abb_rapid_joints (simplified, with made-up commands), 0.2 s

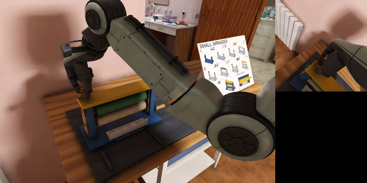R joints -25 30 95 -7 -87 9, 701 277 196, 0 0 -100, 97 25 0, 19, tips 22 29 148, 20 80 150, 8 54 86, -13 50 77. Torso joints 688. Base. Camera 219 388 474, 71 -48 -51, -55 -84 2
MoveAbsJ [-25.0,29.9,94.6,-6.6,-87.2,8.5], v10, fine, tool0;
g_MoveTo 18.8;
Set_thumb [21.6,29.1,148.4];
Set_index [20.2,80.1,150.3];
Set_middle [8.2,53.8,85.7];
Set_ring [-13.2,49.7,77.2];
Set_torso [688.2];
Set_base [0.0,0.0,0.0];

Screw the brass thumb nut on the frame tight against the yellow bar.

MoveAbsJ [-24.9,30.0,94.5,-6.6,-87.3,8.6], v10, fine, tool0;
g_MoveTo 16.1;
Set_thumb [4.7,33.1,148.5];
Set_index [35.6,76.5,150.3];
Set_middle [8.1,53.8,85.1];
Set_ring [-13.2,49.7,76.8];
